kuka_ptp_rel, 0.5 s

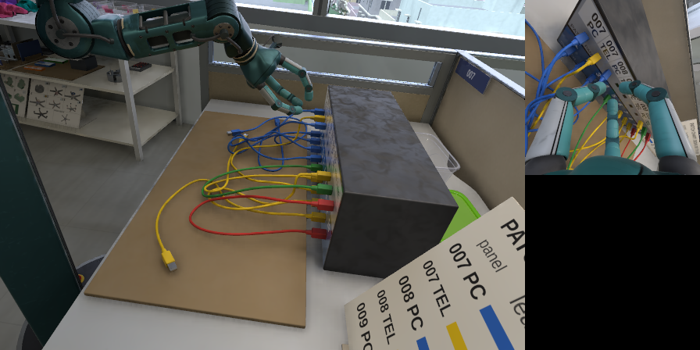R joints 29 -9 113 28 -68 56, 455 -187 167, 59 -56 -59, -39 -83 40, 24, tips 0 -20 153, 18 10 153, -18 10 153. Torso joints 762. Base. Camera -40 -687 442, 52 64 -57, 81 -59 7

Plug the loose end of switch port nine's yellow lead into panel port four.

PTP_REL {A1 18.29, A2 -8.97, A3 5.71, A4 6.28, A5 -6.34, A6 -5.02}
GRIP(24.0)
